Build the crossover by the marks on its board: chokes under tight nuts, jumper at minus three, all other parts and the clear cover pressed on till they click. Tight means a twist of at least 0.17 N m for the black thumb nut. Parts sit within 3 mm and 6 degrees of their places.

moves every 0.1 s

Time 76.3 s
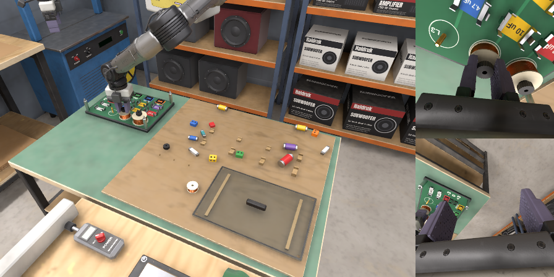C541 R337614564500600500468500595094e328569646 L414674495500600500600500491023e473579466

L500501500500563500500e501504500
L500501500500563500500
L500501500500562500500
L500501500500563500500
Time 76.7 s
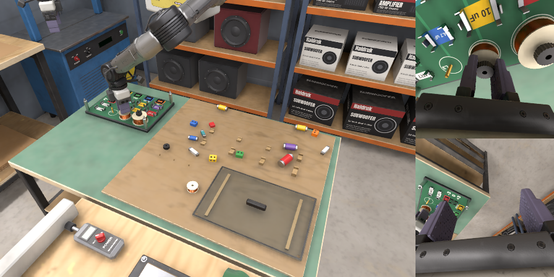C541 R337614564500600500468500595094e328569646 L414674495500600500546500411023e473579467

L500501500500563500500
L500501500500559500500e495495502
L500501500500538500500
hold
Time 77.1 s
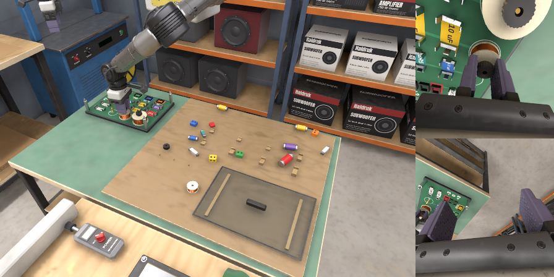C541 R337614564500600500468500595094e328569646 L414674495500600500472500404023e472577467

L500501500500503500500
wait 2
L500501500500499500510
L500501500500499500506
hold
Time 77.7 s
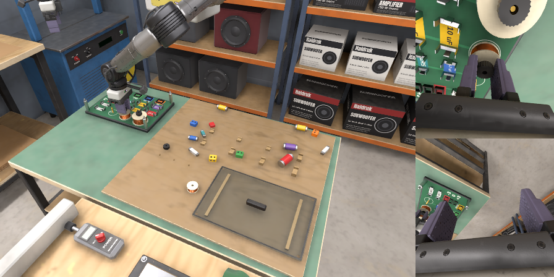C541 R337614564500600500468500595094e328569646 L414674495500600500469500405023e471577467

hold
hold
hold
L500500500500496500500
